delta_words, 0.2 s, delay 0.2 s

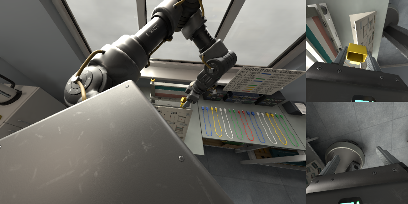R 239 957 -393, 0 100 0, -17 0 -99, 110. L 201 517 340, -20 98 2, -45 -7 -89, 54. Base. Head 55 57. Camera 1611, 0 83 55, 100 0 0

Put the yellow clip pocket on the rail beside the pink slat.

R left 1 away 1 L left 6 up 4 away 38 cw 18 close 6 B500500500
